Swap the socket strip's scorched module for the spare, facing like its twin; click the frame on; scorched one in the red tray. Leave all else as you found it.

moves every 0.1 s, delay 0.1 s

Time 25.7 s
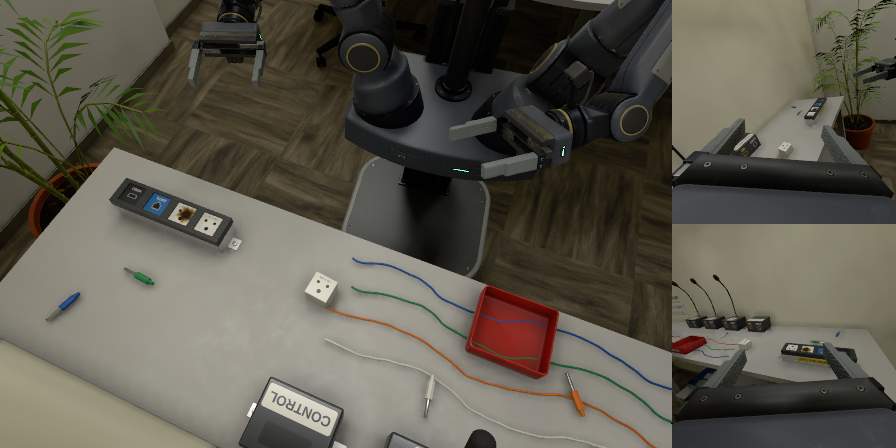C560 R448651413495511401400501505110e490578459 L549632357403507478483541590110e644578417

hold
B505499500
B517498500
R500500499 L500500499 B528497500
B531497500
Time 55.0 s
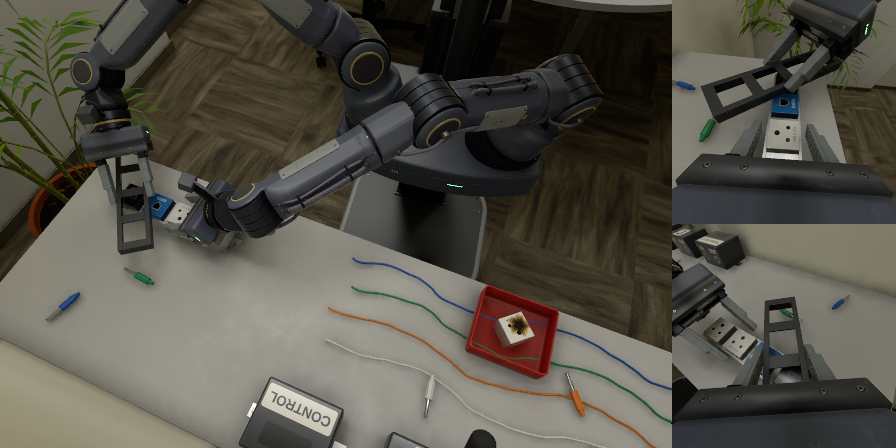C560 R405680366520563425403500475057e453598435 L425685363425557532539500592062e538630377

R515499498501482499500 L531473490
R515499498501481499500 L540477486
R516499498500481499500 L546482483500500499500
R515499499500481499500 L548484482
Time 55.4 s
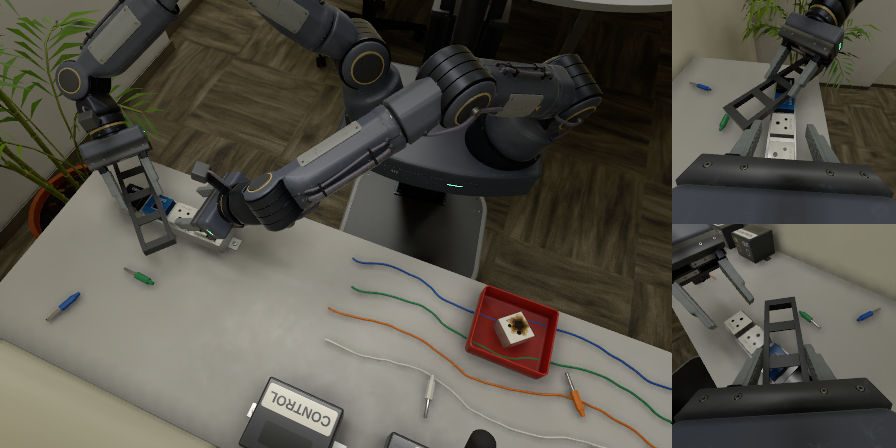C560 R410680365538564433412502452057e450602432 L436674358425558531539500592062e547616375

R515499499500481499500 L548484483
R515499499501482499500 L545485484500500499500
R515499500501481500500 L540486485
R514499500500481500500 L530490490
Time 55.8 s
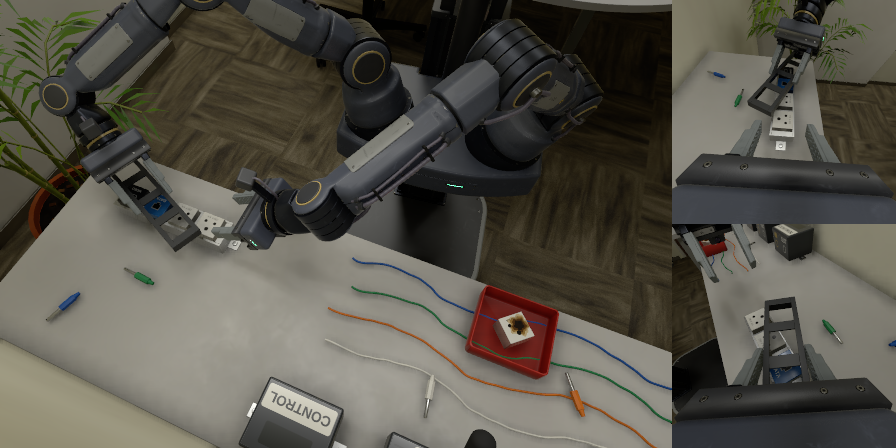C560 R416680364556563446429503430057e446607428 L456668350425559531538500592062e561603370

R514499500500481499500 L520494494
R514499499500482499500 L509497498e501497502
R512501500501484499500 Le497500503
R508505500501489499500
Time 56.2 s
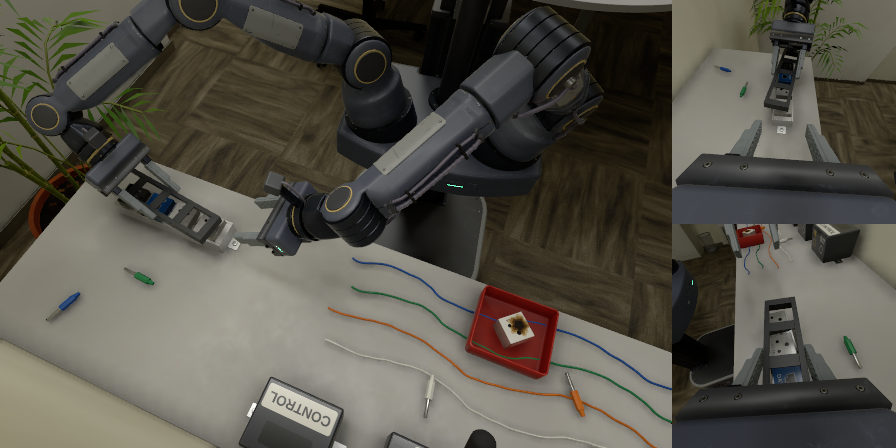C560 R422680363570563465453504412057e444614421 L464665347426559531538500592062e567598370

R505507500500494500500
hold
R502500501
R501499501500500500500
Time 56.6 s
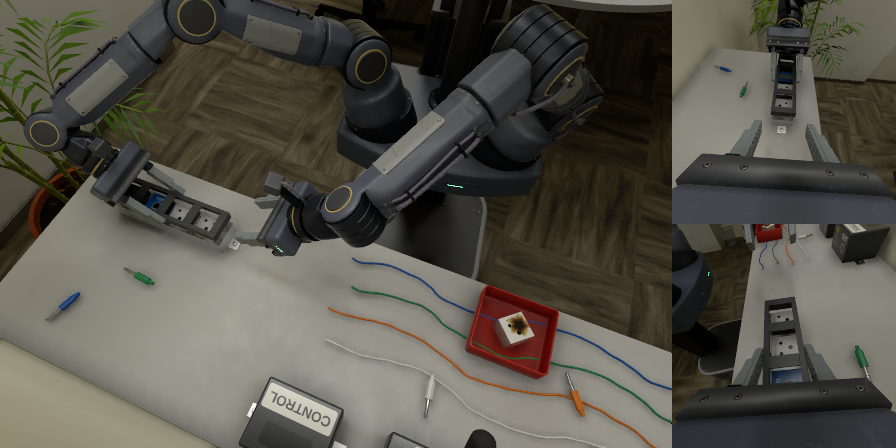C560 R424682363572563472460505409057e443616419 L464665347426559531539500592062e567599370

R501499501
L501499500
hold
R502500500
R502502500
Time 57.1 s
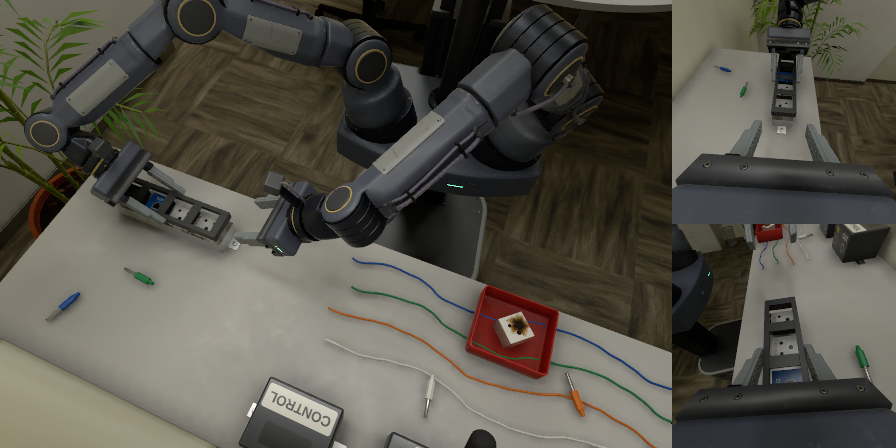C560 R424682363573563472460505408057e443616419 L464665347426559531539500592062e567599370

R501504500
R501505501
R501505501
R501505501
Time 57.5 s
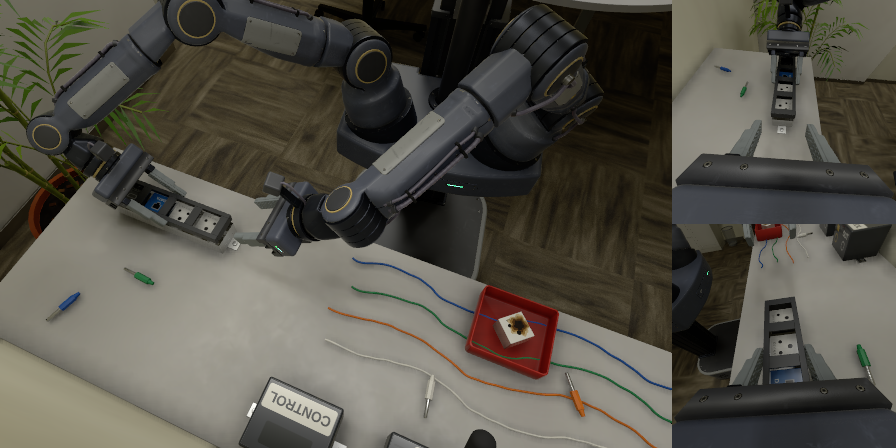C560 R424684363573563472460505408057e442616419 L464665347426559531539500592062e567599370

R501505501
R501505501
R501505501
R501505501
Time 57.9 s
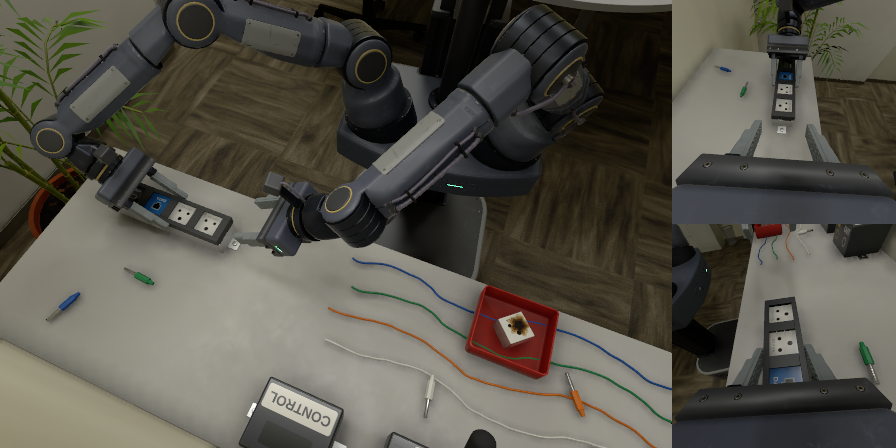C560 R424686363573563472460505408057e442617419 L464665347426559531539500592062e567599370

R501507501
R501510501
R501512501
R501514501
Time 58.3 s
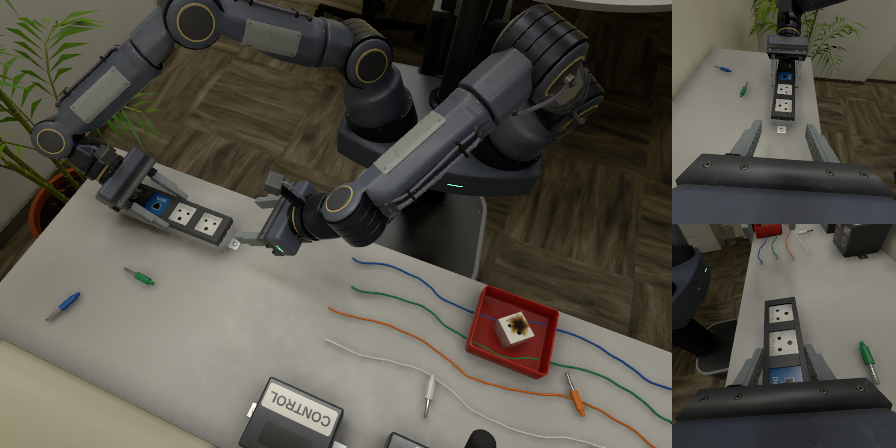C560 R424687363573562471460504408057e442618418 L464665347426559531539500592062e567599370

R502516501
R501500500500500500500
R501500501501500501500
hold
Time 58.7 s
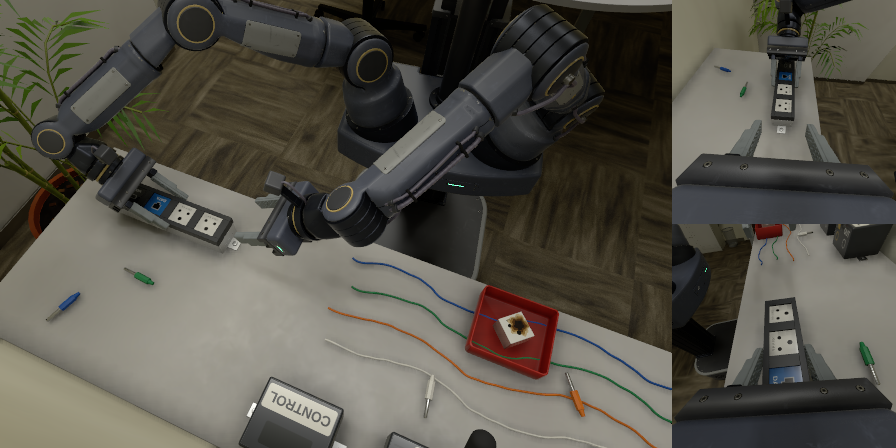C560 R424687363573562471460504408057e441619418 L464665347426559531539500592062e566599370

hold
hold
hold
R502499501502500501500
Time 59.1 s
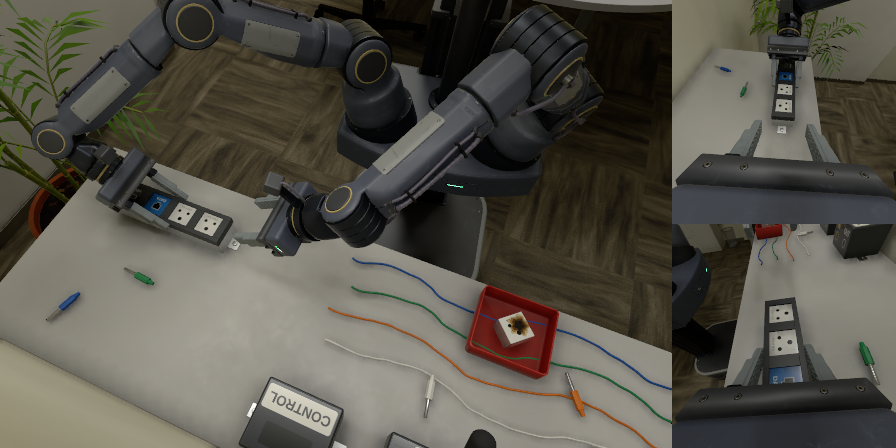C560 R424687363573562471460504408057e442618419 L464665347426559531539500592062e567599370

R502498501
hold
hold
R502498501502500500521
hold
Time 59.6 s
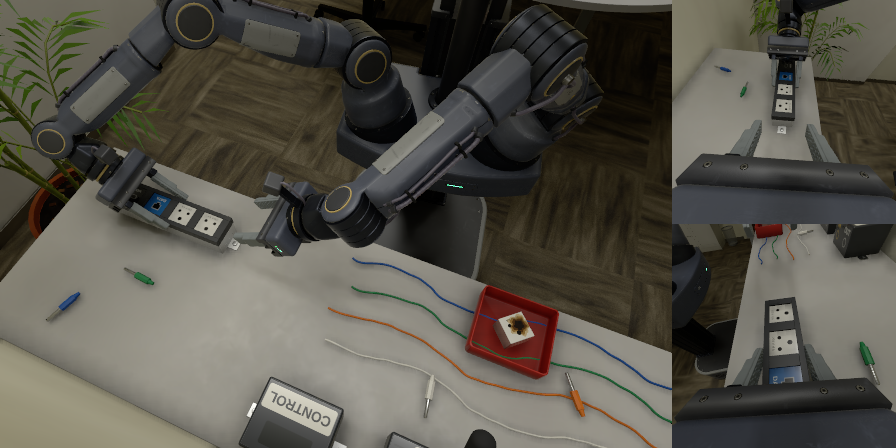C560 R424687363573562471460504408057e442618419 L464665347426559531539500592062e567599370

hold
hold
hold
hold
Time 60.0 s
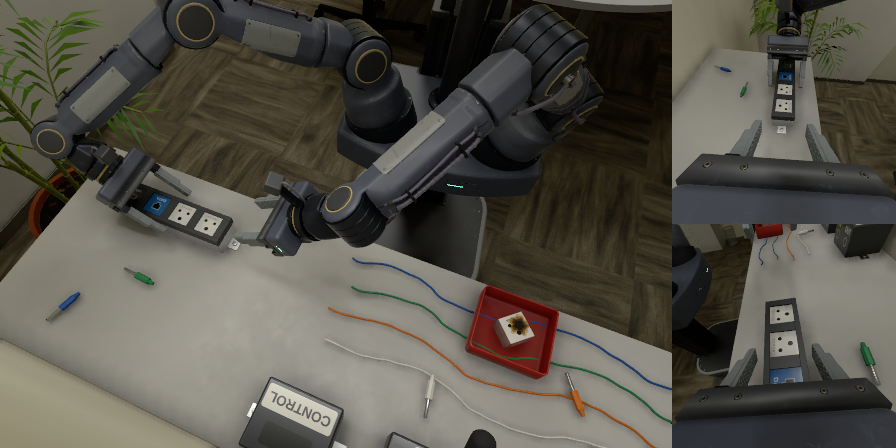C560 R424686363573562472460505408078e442618418 L464665347426559531539500592062e567599370

R501492500
R501480500
R503469506499502501500
R507464516499505501500
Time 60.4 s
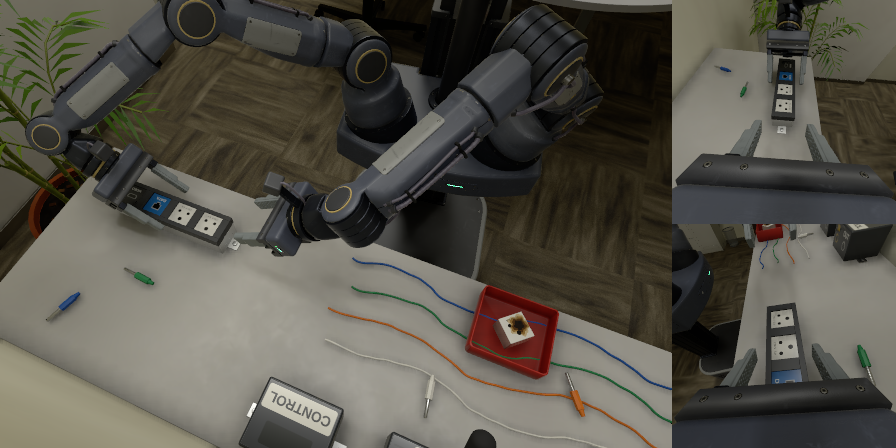C560 R424682363573563472460505408078e443616419 L464665347426559531539500592062e567599370

R512465527500509500500
R515470537500512500500
R515477537500512500500
R513483530500509500500
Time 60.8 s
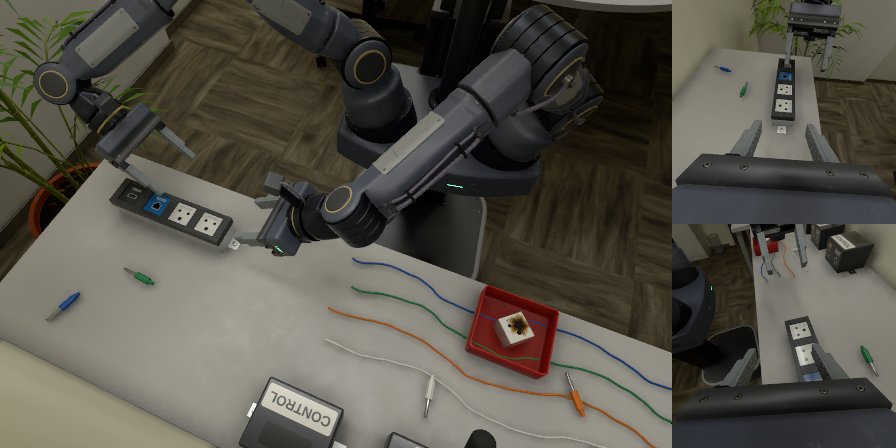C560 R429668375567563462447504415078e451601429 L464665347426559531539500592062e567599370

R508490518500505500500
R504495508500502500500
hold
hold
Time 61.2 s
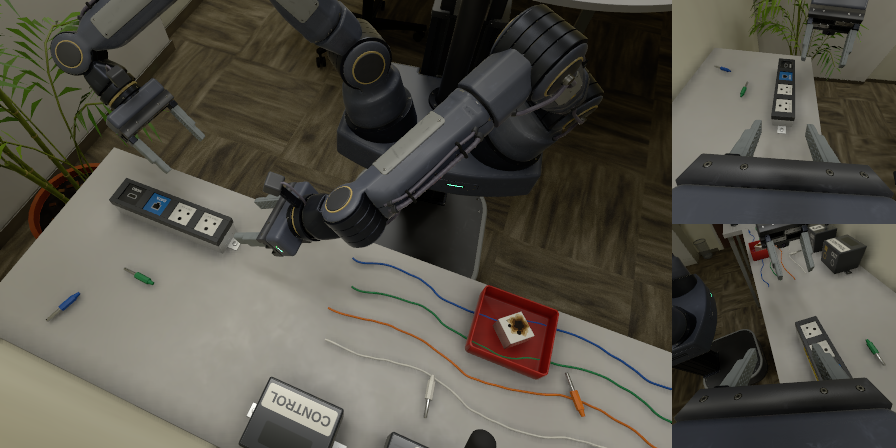C560 R432665381565563457442504419078e458593436 L464665347426559531539500592062e567599370

hold
R501499501
hold
hold
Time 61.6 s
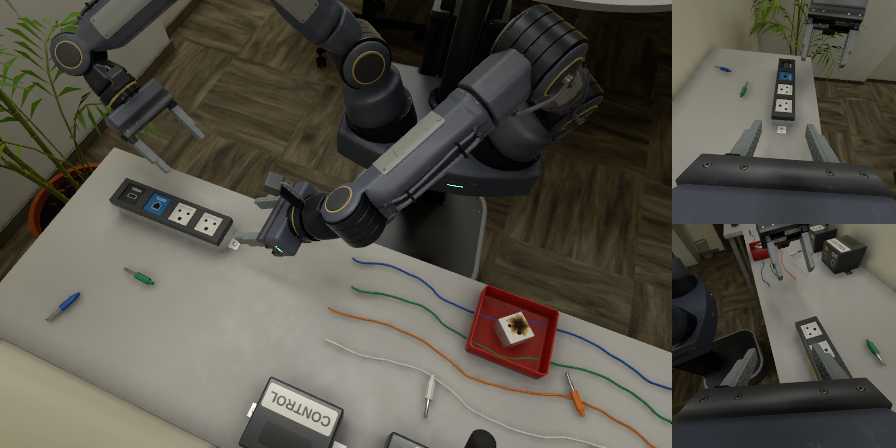C560 R432665381565563457442505419078e458593436 L464665347426559531539500592062e567599370

hold
hold
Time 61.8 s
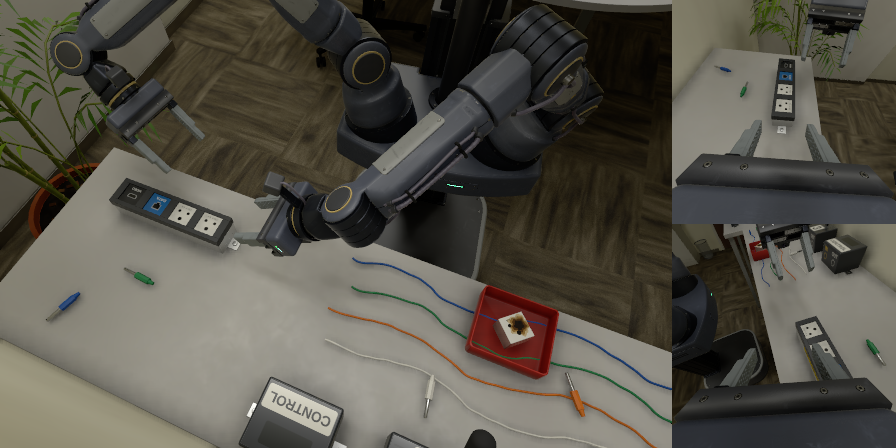C560 R432665381565563457442505419078e458593436 L464665347426559531539500592062e567599370

hold
hold
hold
hold
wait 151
done
